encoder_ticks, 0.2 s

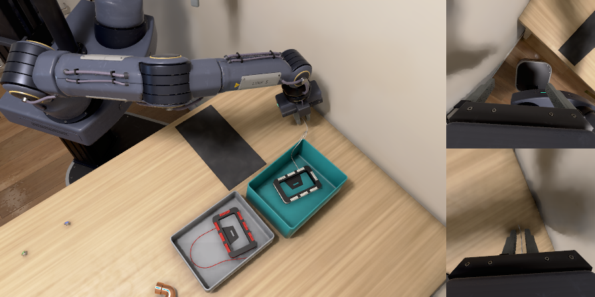R joints -7 78 32 52 -60 55 -77, 664 45 22, 26 14 -96, 80 53 29, 17. L joints -23 -3 -5 117 -20 73 25, 318 197 255, 0 0 -100, 0 -100 0, 110. Torso joints 504. Camera 636 -587 867, -16 47 -87, 95 32 0
1970,2933,2412,2636,1367,2675,1167,17,1785,2017,1989,3379,1818,2880,2334,110,504

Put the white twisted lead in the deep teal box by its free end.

1976,2945,2426,2629,1349,2677,1169,17,1785,2018,1989,3379,1818,2880,2334,110,504
